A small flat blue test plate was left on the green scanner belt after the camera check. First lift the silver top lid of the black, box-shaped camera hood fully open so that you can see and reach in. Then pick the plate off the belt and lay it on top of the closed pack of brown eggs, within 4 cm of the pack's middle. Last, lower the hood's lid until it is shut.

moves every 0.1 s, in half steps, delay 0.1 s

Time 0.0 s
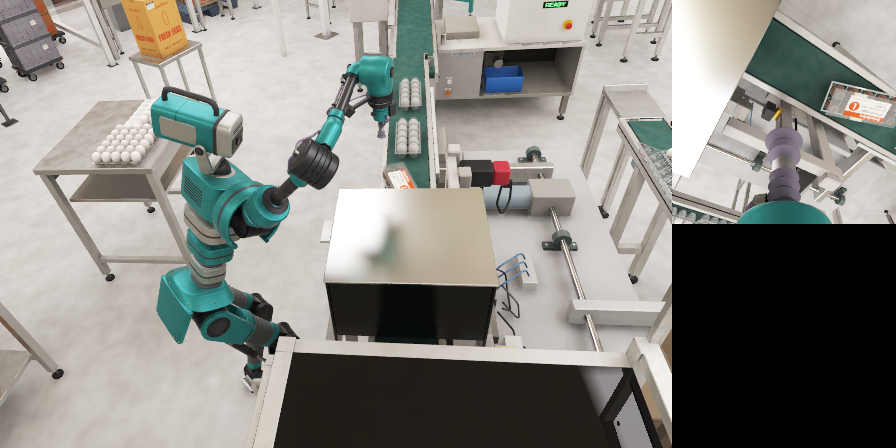C542 R513675525500600500438500578040e471657472

hold
R497490499e493488500
R495472496502500499500e483466499
R495458496e477448500
R497456499501500497500e479442503
R502470503500500500500e488454507
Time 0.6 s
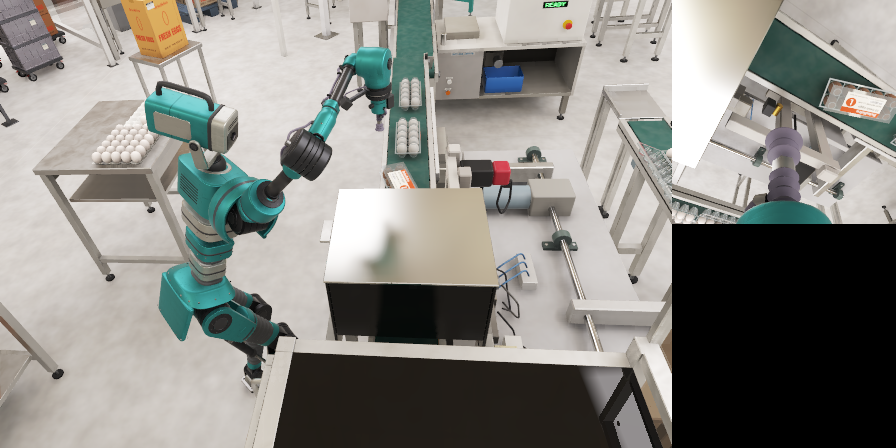C542 R512666524501600501438500578040e467647473

R508494505499500503500e497476511
R508508505e503496510
R503506501498500501500e503502505
hold
hold
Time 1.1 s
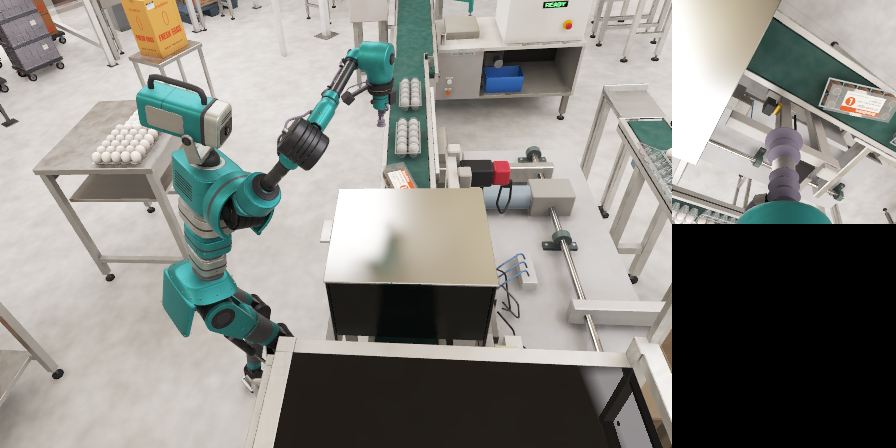C542 R513666525500600500438500578040e467644474

R500498500499500498500
R499486503495502491500e501500502
R498472501492506484500e498498504
R502456492491510477500e486488504
R507440477492514472500e476480498
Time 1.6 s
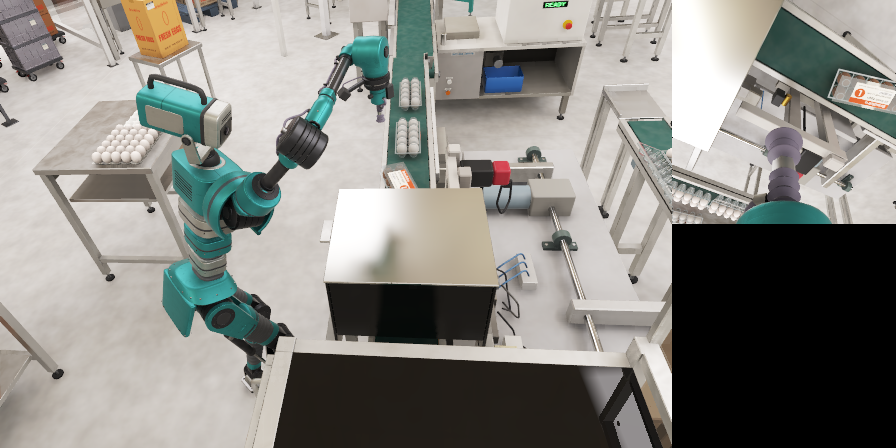C542 R513660524511599495442511581040e465643475

R510428459498518469500e472480484
R514428442500520469500
R515428428506522471500
R514432419510522473500
R512438411511522475500
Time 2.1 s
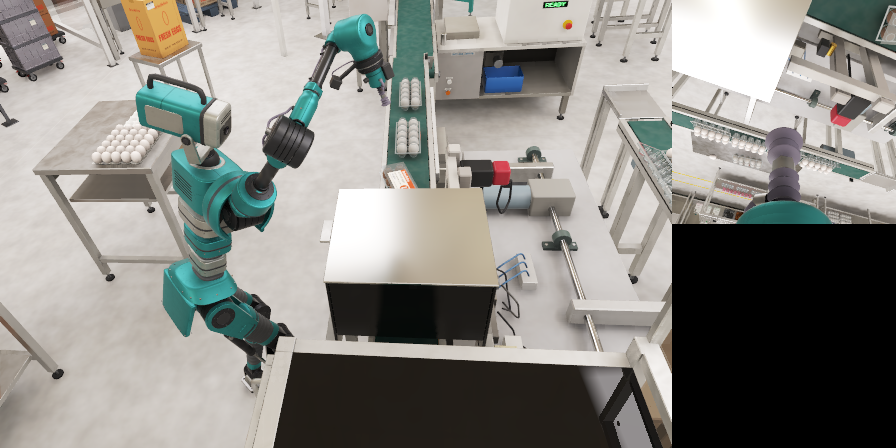C542 R517641508536593493463521591040e458639468

R510442408513522478500
R509448406514520480500
R507456403514520480500e477506458
R503462400515520482500
R499466398517518482500
